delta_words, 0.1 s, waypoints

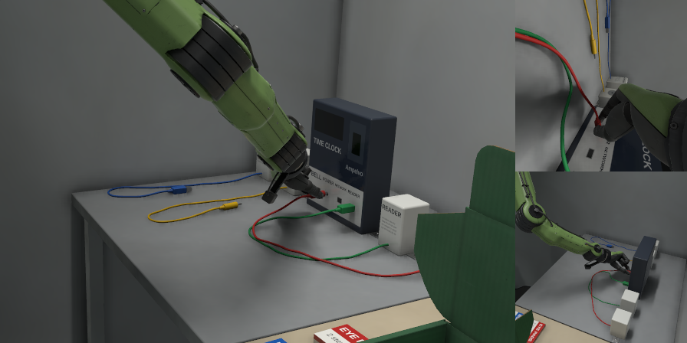R 126 431 1312, 70 59 40, -52 4 85, 1, tips 14 35 124, 16 58 125, 6 45 63, -10 43 56. Base. Camera 484, 1 29 96, 100 -4 0

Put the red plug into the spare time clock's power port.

R right 4 down 1 away 3 tipaway 1 close 1t502508497i502491497m500500500r500500500 B500500500
